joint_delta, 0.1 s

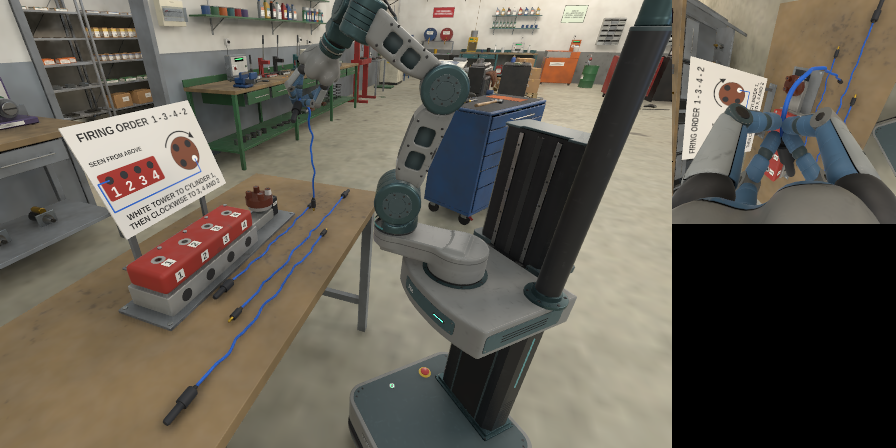R joints 52 -18 -23 87 62 69 158, 313 -410 461, 29 -57 -77, -11 78 -62, 8, tips 0 -17 154, 9 0 153, 0 10 151, -18 0 155. Torso joints 573. Base. Camera 611 517 617, -35 -80 -49, -92 40 0

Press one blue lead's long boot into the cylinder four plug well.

R498501500500501499499492t500522487i474500479m500475482r533500476 B512499439
